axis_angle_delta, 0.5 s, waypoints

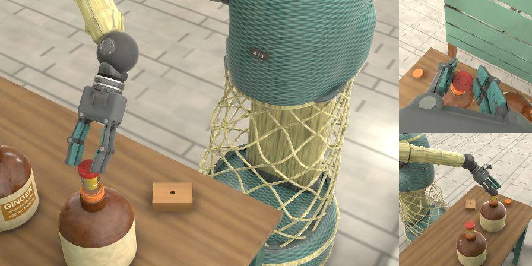R 843 -77 1061, 72 13 -68, 17 -99 -1, 45. Camera 1518 571 1970, -64 -37 -67, -51 86 2

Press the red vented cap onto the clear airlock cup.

position: 0.1 0.0 -1.0; rotation: -0.11 0.99 0.00 0.8; gripper: 3.5
